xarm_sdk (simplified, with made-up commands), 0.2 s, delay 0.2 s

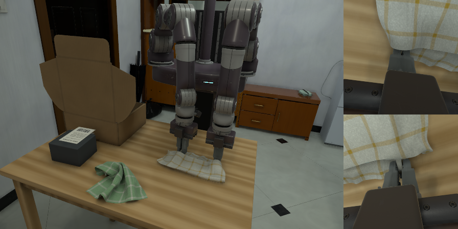R 358 35 13, -1 -1 -100, -15 -99 1, 10. L 370 177 13, 1 0 -100, -1 -100 0, 2. Base. Camera 1106 253 510, -86 -31 -41, -35 93 4
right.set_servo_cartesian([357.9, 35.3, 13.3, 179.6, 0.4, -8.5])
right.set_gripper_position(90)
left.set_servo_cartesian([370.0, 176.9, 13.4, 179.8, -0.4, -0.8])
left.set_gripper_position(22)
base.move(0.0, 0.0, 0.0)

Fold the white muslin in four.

right.set_servo_cartesian([357.5, 35.2, 35.5, 179.6, 0.5, -5.4])
right.set_gripper_position(54)
left.set_servo_cartesian([365.9, 177.8, 36.2, 179.8, -0.4, -0.7])
left.set_gripper_position(50)
base.move(-0.1, -0.1, 0.0)
